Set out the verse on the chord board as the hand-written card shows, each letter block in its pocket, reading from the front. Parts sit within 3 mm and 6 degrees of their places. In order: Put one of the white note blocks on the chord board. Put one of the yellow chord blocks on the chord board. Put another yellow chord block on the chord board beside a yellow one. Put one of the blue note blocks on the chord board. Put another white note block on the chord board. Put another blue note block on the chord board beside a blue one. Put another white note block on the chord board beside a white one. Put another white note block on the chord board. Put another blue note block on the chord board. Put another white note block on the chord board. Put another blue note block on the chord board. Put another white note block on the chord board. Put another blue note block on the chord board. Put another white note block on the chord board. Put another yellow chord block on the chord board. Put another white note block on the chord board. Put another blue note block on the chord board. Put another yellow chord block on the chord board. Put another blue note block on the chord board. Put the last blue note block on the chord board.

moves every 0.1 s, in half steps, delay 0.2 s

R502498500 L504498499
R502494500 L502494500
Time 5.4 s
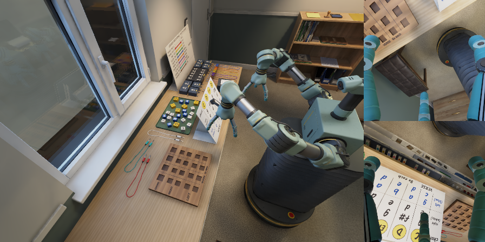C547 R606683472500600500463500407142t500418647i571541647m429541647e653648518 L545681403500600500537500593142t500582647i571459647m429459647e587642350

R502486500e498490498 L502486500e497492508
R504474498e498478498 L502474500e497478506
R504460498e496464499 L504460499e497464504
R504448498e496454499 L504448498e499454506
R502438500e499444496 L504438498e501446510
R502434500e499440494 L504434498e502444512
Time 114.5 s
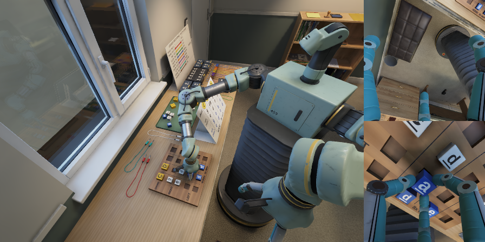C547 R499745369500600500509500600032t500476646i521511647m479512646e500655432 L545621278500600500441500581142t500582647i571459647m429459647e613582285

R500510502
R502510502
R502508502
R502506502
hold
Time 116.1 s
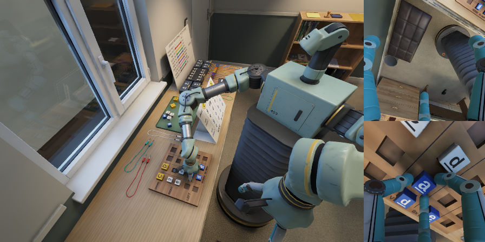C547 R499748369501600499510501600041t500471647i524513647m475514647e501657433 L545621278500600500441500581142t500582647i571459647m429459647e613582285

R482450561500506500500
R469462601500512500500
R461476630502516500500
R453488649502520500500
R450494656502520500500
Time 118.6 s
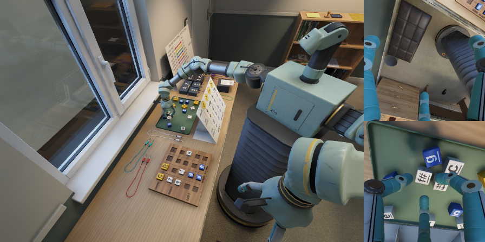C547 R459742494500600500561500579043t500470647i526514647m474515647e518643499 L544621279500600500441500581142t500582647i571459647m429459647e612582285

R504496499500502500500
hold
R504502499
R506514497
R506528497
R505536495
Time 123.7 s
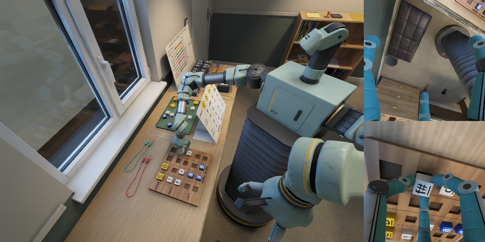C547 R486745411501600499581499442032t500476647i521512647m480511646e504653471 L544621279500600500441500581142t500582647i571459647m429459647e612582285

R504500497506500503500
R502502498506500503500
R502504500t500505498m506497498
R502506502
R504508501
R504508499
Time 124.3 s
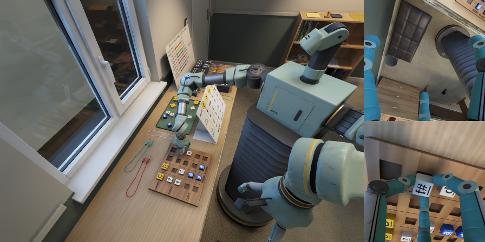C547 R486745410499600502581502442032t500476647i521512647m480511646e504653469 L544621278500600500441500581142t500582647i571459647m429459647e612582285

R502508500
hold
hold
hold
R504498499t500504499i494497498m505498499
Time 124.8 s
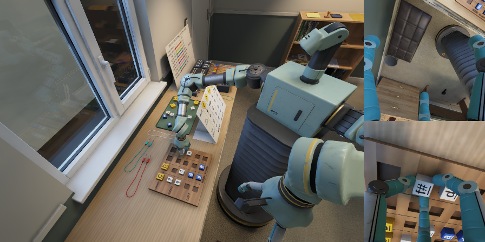C547 R486748411499600502581502442032t500476646i521512647m479512647e504654469 L544621279500600500441500581142t500582647i571459647m429459647e612582285

R504500499t500501499i498499499m502499499
Rt500499500i501500500m499500500
R502500500t500498500i502501500m498501500
R502496500t500497500i503502500m497502500
R502490502t500496500i504502500m496502500
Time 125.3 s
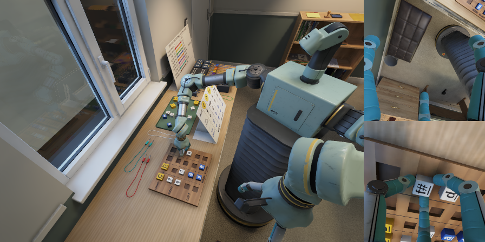C547 R486748411499600502581502442034t500475646i522513647m478512647e504655469 L544621279500600500441500581142t500582647i571459647m429459647e612582285

R504476501m497502500
R501462504
R493452523500504500500t500499500
R481450551500508500500
R467462587500516502500
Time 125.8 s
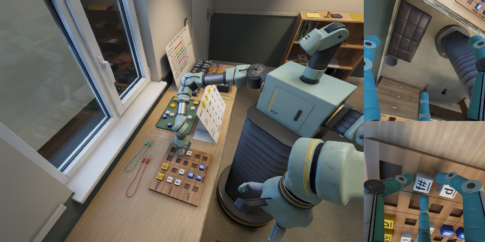C547 R486745411499600502581502442043t500471646i526515647m474514647e504653470 L544621278500600500441500581142t500582647i571459647m429459647e612582285

R456474613500520502500
R449488630500524502500
R445494636500524502500
R444496641499526504500
R444496641499524504500
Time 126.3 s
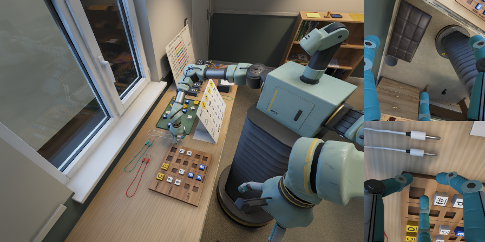C547 R478739432499600503573503432043t500470646i526515647m474514647e508647483 L544621279500600500441500581142t500582647i571459647m429459647e613582285

R444496641499526504500
R444496639500524502500
R446496638500526502500
R446498638500524502500e508496511
R447498634499524504500e503500504
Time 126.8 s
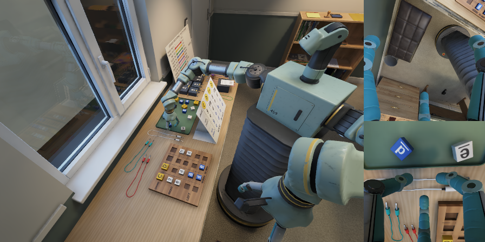C547 R465739462497600502559503419043t500470646i526515647m474514647e516643496 L544621279500600500441500581142t500582647i571459647m429459647e612582285

R450498626499522504500
R458500608501520504500
R465506589500516502500
R476512566500510502500
R484516545500506502500
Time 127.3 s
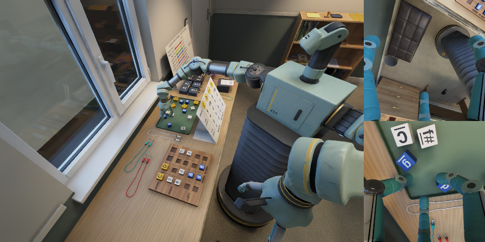C547 R454739490496600502544503410043t500470646i526515647m474514647e517644498 L544621279500600500441500581142t500582647i571459647m429459647e612582285

R493512523
hold
hold
hold
R500508500
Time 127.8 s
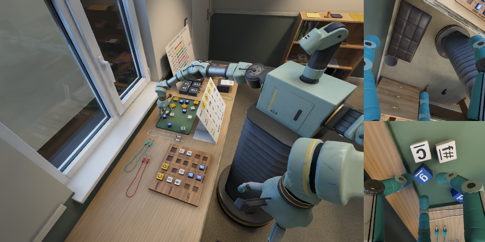C547 R451742498495600502541504409043t500470646i526515647m474514647e516648494 L544621279500600500441500581142t500582647i571459647m429459647e612582285

R496520501
R496532501
R498536500
R502532500
R504526499
R506512499
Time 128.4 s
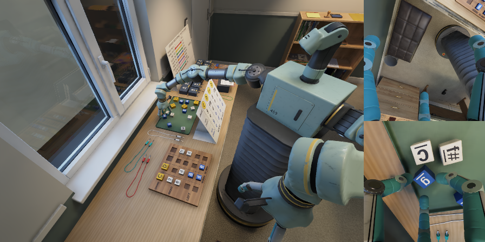C547 R450747498495600502541504409043t500470646i526515647m474514647e514653490 L544621279500600500441500581142t500582647i571459647m429459647e612582285

hold
hold
R504496499
hold
hold
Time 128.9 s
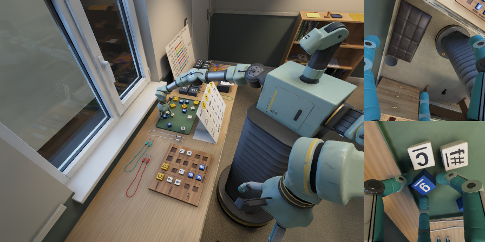C547 R450751498495600502541504409043t500470646i526515647m474514647e513656487 L544621279500600500441500581142t500582647i571459647m429459647e613582285

Rt500504500i495498500m505498500
R504496497t500505500i495497500m505497500
R504498497i495497499m505497499
Rt500505500i495497499m505497499
Rt500501500i499499500m501499500
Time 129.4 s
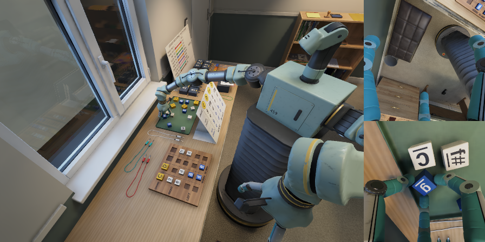C547 R450751498495600502541504409035t500474646i523513647m478513647e513657487 L544621279500600500441500581142t500582647i571459647m429459647e612582285

Rt500503499i495497498m505497498
R504478499t500505498i492496497m508496497
R506458497500498500500
R510434485500492500500t500506498i492496497m508496497
R518428465502482500500
R525440432502454498500
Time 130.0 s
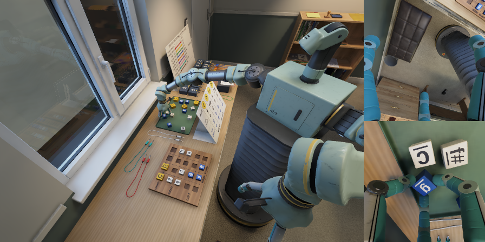C547 R449749498495600502541504409032t500475647i521512647m479512647e513655488 L544621279500600500441500581142t500582647i571459647m429459647e612582285

R532460405504428497500
R537478386503408496500
R539490382503400496500
R539494382503398496500
R537496382503398496500
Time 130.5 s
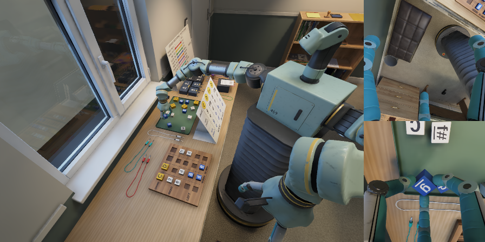C547 R454739483496600502571505430032t500476647i521512646m479512647e516644496 L545621279500600500441500581142t500582647i571459647m429459647e613582285

R539496382503400496500
R539496382503400496500e470502456
R539496382501400496500
R539496380501398496500
R539496382501398496500
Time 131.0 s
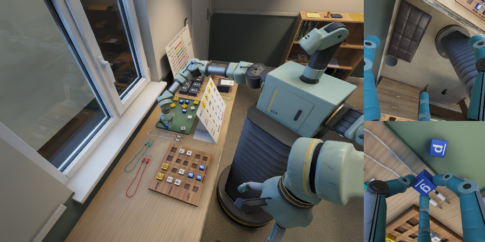C547 R461739458498600503600502499032t500476647i521512646m479512647e513644492 L544621279500600500441500581142t500582647i571459647m429459647e612582285

R539498382501398494500
R539496384501400494500
R539496384501400496500
R539496384499400496500
R539496382499398496500e468500407
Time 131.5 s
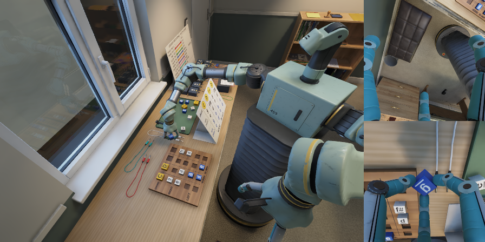C547 R469739432499600503573499569032t500476647i521512646m479512647e506645480 L544621278500600500441500581142t500582647i571459647m429459647e612582285

R537496382499398496500
R537496382499398496500
R537496382499400496500
R539496382499400494500
R539496382497400494500
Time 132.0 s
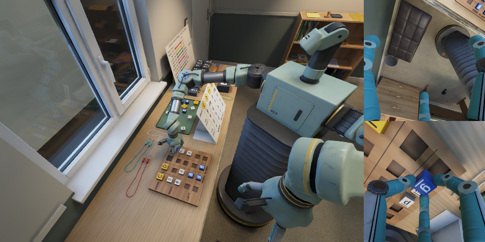C547 R476738406500600503505497600032t500476647i521512646m479512647e500644462 L544621278500600500441500581142t500582647i571459647m429459647e612582285

R539496384497398494500
R539496384497398496500
R539496384497398496500
R539498384497398496500
R537502386497402494500i492497497m507495497
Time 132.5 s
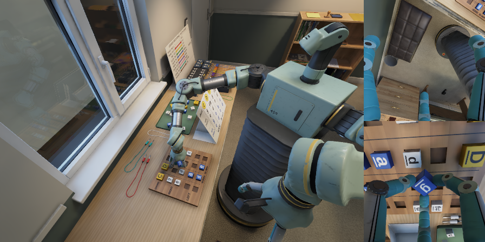C547 R484738381503600503435500576032t500476647i521512646m479512647e497645439 L544621278500600500441500581142t500582647i571459647m429459647e613582285

R534508395497416496500
R530516409497436496500
R522526439498460498500
R514530466
R507522489498494500500t500504498i495498498m506497498
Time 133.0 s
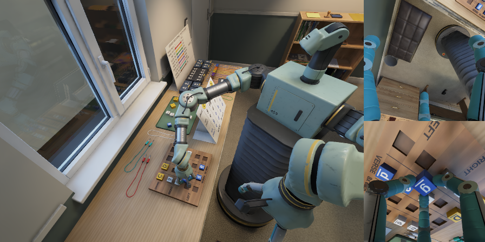C547 R491740357504600504402503518032t500476647i521512646m479511647e501646415 L545621278500600500441500581142t500582647i571459647m429459647e613582285

hold
hold
Ri495498499
hold
hold
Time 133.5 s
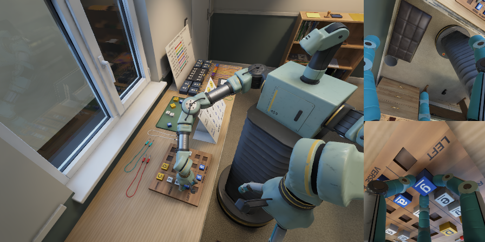C547 R492745352504600503401504510032t500476646i521512646m479512647e504650410 L545621278500600500441500581142t500582647i571459647m429459647e613582285

hold
R501498504
hold
hold
R501498504
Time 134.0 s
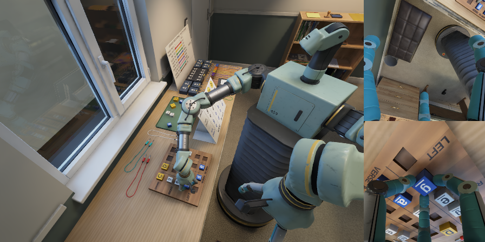C547 R492745352504600503401504510032t500476646i521512647m479512647e504650410 L545621278500600500441500581142t500582647i571459647m429459647e613582285

hold
hold
hold
R504498503501498504500
R504500503499498506500
R504502503
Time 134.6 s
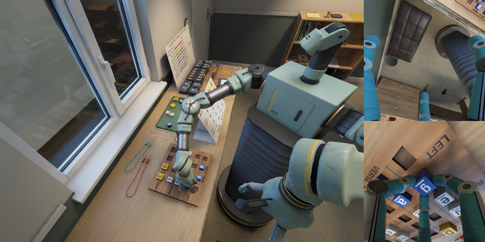C547 R492745352504600503401504510032t500476646i521512647m479512647e504650411 L545621278500600500441500581142t500582647i571459647m429459647e613582285

R503504504499500504500
R503506504
R502508502
R502508502
R502508502
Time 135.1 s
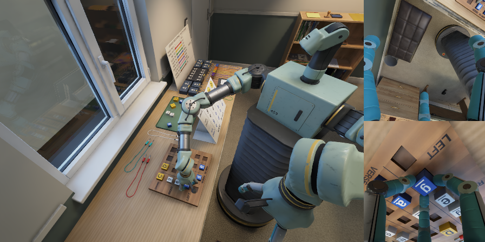C547 R492746353501600502400500509032t500476646i521512647m479512647e503650411 L545621278500600500441500581142t500582647i571459647m429459647e613582285

Ri494497498m506497498
hold
R502498502
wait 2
R502498502t500502500i497499499m503498499
R502500502t500499500i499500500m501500500
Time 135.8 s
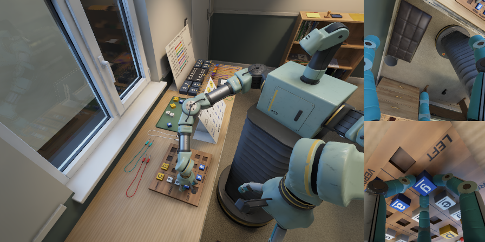C547 R492748353501600502400500509032t500476646i521512647m479512647e504652411 L545621278500600500441500581142t500582647i571459647m429459647e613582285

Rt500498500i501501500m499501500
R502500502t500497500i503501500m498502500
R502496502t500496500i504502500m497502500
R502490502t500498500m497502500
R502474502t500499500i503502500m497502500
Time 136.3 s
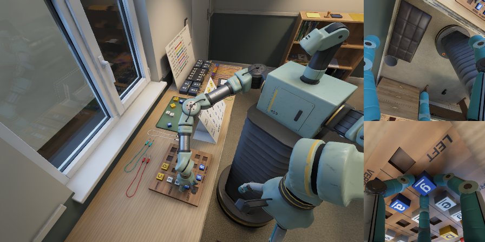C547 R492748352501600502400500509037t500473646i523513647m477513647e504652410 L545621278500600500441500581142t500582647i571459647m429459647e613582285

R503460508500502500500t500499500
R502452532500508500500i501501499
R498452563500516500500
R496464603500530500500
R493476630500542500500
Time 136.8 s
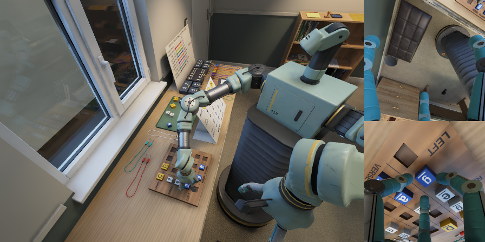C547 R492742355501600502401500511044t500471646i526515647m474515647e502648413 L545621278500600500441500581142t500582647i571459647m429459647e613582285

R496490650500550500500
R494494656498552500500
R495496658498552502500
R494498656500552502500
R494498656500552500500
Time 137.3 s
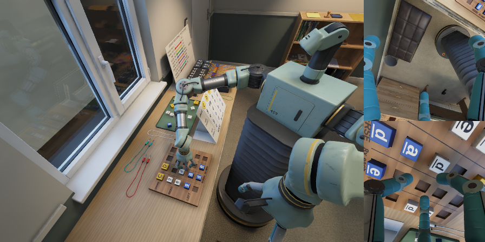C547 R491739384501600501409500542044t500470646i526515646m474515647e497643439 L544621278500600500441500581142t500582647i571459647m429459647e613582285

R496498656500552500500
R494496656500552500500
R496496656500552500500
R494498656500552500500
R494498656500552500500
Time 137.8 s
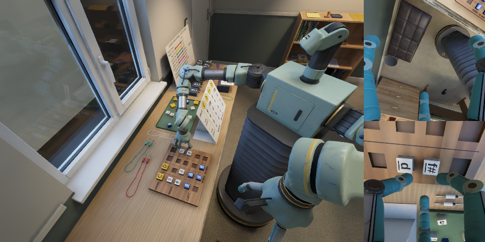C547 R490739417500600501433500574044t500470646i526515646m474515647e502641472 L544621279500600500441500581142t500582647i571459647m429459647e613582285

R496498650500550502500
R497498642500548502500
R498502623500542500500
R497506603500534500500
R498514575500522500500
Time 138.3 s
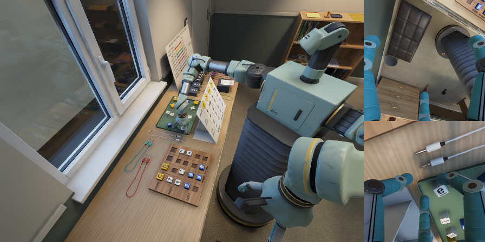C547 R488739450500600500465500594044t500470646i526515646m474515647e516638498 L544621279500600500441500581142t500582647i571459647m429459647e612582285

R499518551
R501514526500504500500
hold
hold
hold
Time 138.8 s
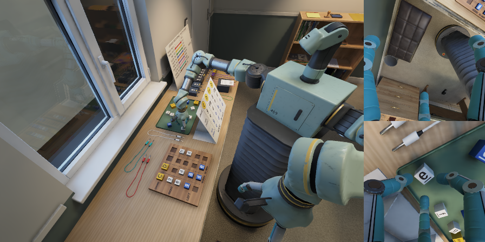C547 R488742464500600499478501597044t500470646i526515646m474515647e523637505 L544621279500600500441500581142t500582647i571459647m429459647e612582285

hold
R502496500
R502502500
R504514497
R504526497
R504536497502500502500
R502534498
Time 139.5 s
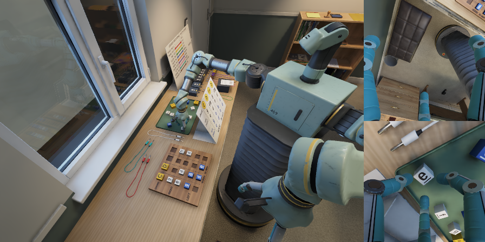C547 R488744464500600500478501597044t500470646i526515646m474515647e523638505 L544621279500600500441500581142t500582647i571459647m429459647e612582285

R504530499
R504520499
hold
hold
hold
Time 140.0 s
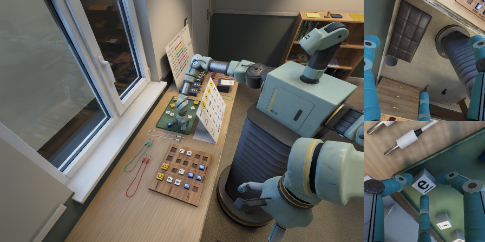C547 R488751464500600501478499597044t500470646i526515646m474515647e520641501 L544621279500600500441500581142t500582647i571459647m429459647e612582285

hold
hold
R502496498
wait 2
Rt500505500i496498500m505497499
R504498497
R504500497i496498500m505497499
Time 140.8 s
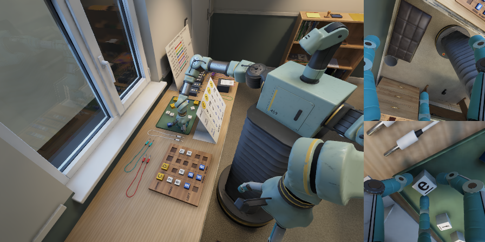C547 R488751463500600501478499597044t500470646i526515646m474515647e519641501 L544621279500600500441500581142t500582647i571459647m429459647e612582285

Rt500505500i496498500m504497500
R502500500i496498500m504497500
R502496500t500501500i500499500m501499500
R502478500t500503498i496497498m505497497
R502458498500502500500t500505498i493496497m508496496
R498436482498514500500
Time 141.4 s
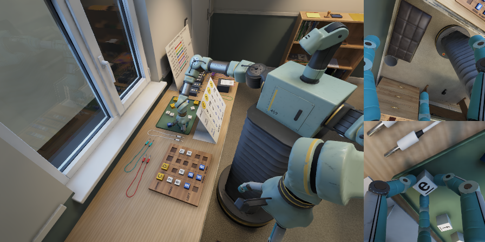C547 R488752463500600501478499597033t500476647i522513647m478512647e519641501 L544621279500600500441500581142t500582647i571459647m429459647e612582285

R491430461500530500500t500506498i492497497
R479440420500556500500t500505498e469492466
R471460387500580500500e444506431
R470480363500596500500e431516406
R477492358500604500500e434520400
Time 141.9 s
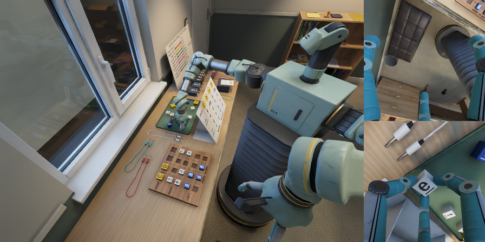C547 R486741458500600500493500600031t500477646i522512646m479512646e520638502 L545621279500600500441500581142t500582647i571459647m429459647e612582285

R497496357500604500500
R516496359500606502500
R532496361498606502500
R538496362498606502500
R538498362498604500500
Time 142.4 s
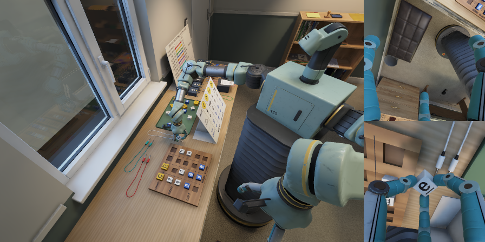C547 R482739427500600500562500578031t500477646i522512646m479512646e507642482 L544621278500600500441500581142t500582647i571459647m429459647e612582285

R536500364500600500500
R532508379500590500500
R529516399500576500500
R521526433498552500500
R515532462498528500500
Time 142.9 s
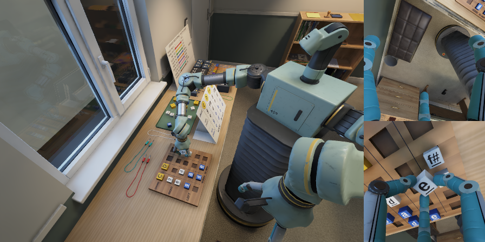C547 R489739398500600500599500514031t500477646i522512646m479512646e501650461 L544621278500600500441500581142t500582647i571459647m429459647e612582285

R506524487
hold
hold
hold
hold
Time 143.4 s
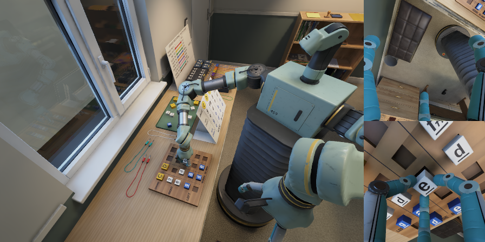C547 R491745389500600500600500490031t500477646i522512646m479512646e501656453 L545621278500600500441500581142t500582647i571459647m429459647e613582285

hold
Ri491498497m508497497
hold
hold
R502500502502504500500
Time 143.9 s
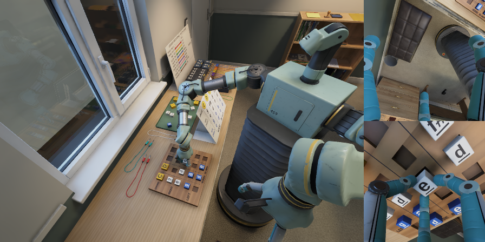C547 R491745389500600500600500491031t500477646i521513646m479512646e501656453 L544621278500600500441500581142t500582647i571459647m429459647e612582285

R500502502504506499500
R500506502
R502506502
R504506501502500500500
R502506502
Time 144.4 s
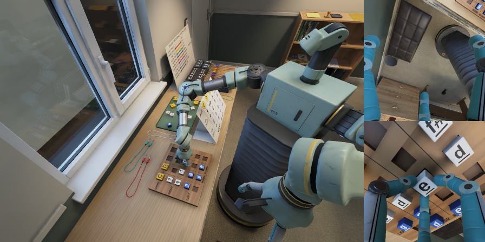C547 R491746389500600501599500488031t500478646i521513646m479512646e501657452 L544621278500600500441500581142t500582647i571459647m429459647e612582285

R502508500
R502508500
hold
hold
R502498502
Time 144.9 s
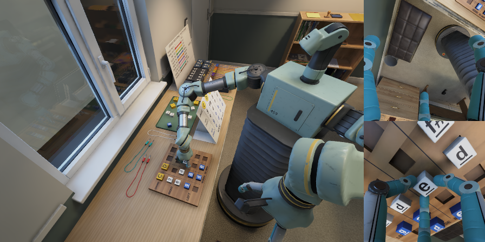C547 R491748389500600502599500488031t500478646i521513646m479512646e501658451 L544621278500600500441500581142t500582647i571459647m429459647e613582285

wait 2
R502498502t500502500i496498499m504499499
R502500502t500499500i499500500m501500500
Rt500498500i501501500m499501500
R502500500t500497500i502502500m498501500
R504496499t500496500i503502500m497502500
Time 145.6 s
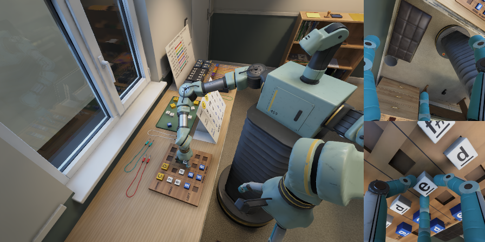C547 R491748389500600502599500488033t500477646i522513647m478513647e501658451 L544621278500600500441500581142t500582647i571459647m429459647e613582285

R504490499i503502500
R504476501t500497500i502501500
R501460506t500498500i501500500
R498450529500498500500t500498500m499500500
R494450559i501499500
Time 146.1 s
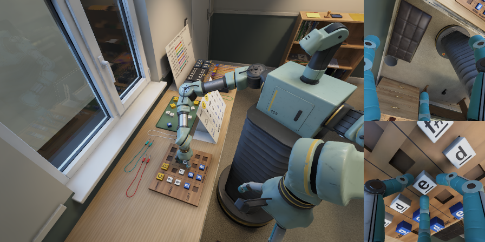C547 R491747389500600502599500488042t500472646i525516647m475515647e501658451 L544621278500600500441500581142t500582647i571459647m429459647e613582285

R491462600500494500500e505458586
R489476629500492500500
R487488649500488500500
R488494655500488498500
R489496659498488498500
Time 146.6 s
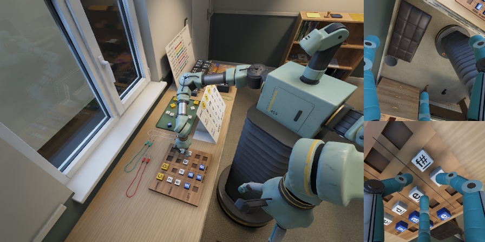C547 R489739407500600502600500492043t500470646i526515647m474515647e502650465 L544621278500600500441500581142t500582647i571459647m429459647e613582285

R490498657498488500500
R492498656500488500500
R494498656500488500500
R494496656500490500500
R495496658500490500500
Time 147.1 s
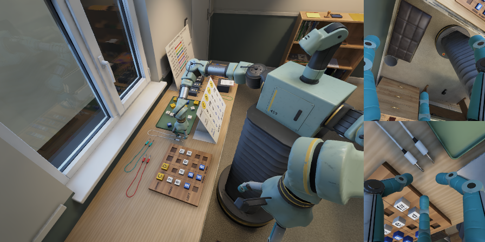C547 R487739441500600501600500501043t500470646i526515647m474515647e513643492 L544621279500600500441500581142t500582647i571459647m429459647e612582285

R495496658500488500500
R497496658500488500500
R497496658500488500500
R497496658500488500500
R497496658500488500500
